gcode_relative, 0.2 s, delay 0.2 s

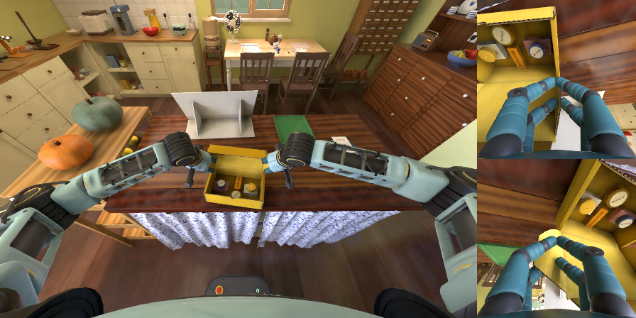R 499 -127 1067, 45 10 -89, -24 97 -2, 0, tips 19 -6 131, 19 7 131, -19 5 130, -19 -14 133. L 502 124 1064, 46 -9 -89, 23 97 2, 0, tips 19 4 131, 19 -8 131, -19 -5 130, -19 11 131. Base. Head 0 50. Camera 130 0 1547, 64 0 -77, 0 -100 0

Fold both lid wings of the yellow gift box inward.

T1 G91 G1 X-1.3 Y9.4 Z-0.9 A0.7 B-0.5 C-7.4 S0.0
T2 G91 G1 X-1.4 Y-8.4 Z-0.9 A-0.8 B-0.6 C7.0 S0.0
